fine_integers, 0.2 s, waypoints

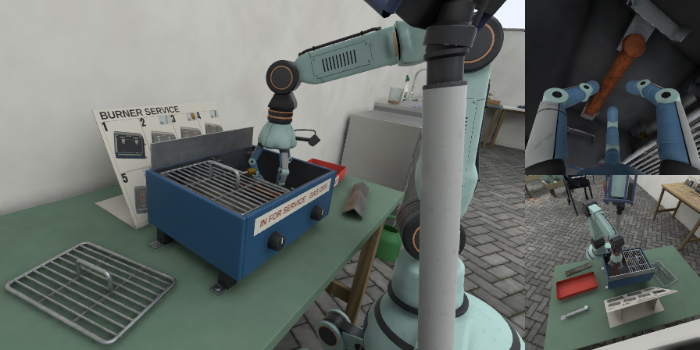R 342 108 891, 0 0 -100, 0 100 0, 46, tips 0 -31 147, 27 16 146, -27 16 147. Base. Camera -52 696 1173, 55 -75 -36, -78 -62 10
34249,10754,89125,-32,31393,-63,4557,0,-3061,14677,2652,1567,14634,-2669,1565,14680,0,0,0

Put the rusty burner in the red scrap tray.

34249,10754,88025,-8,31394,-53,4571,0,-3069,14676,2726,1598,14705,-2642,1515,14662,-1,-4,0
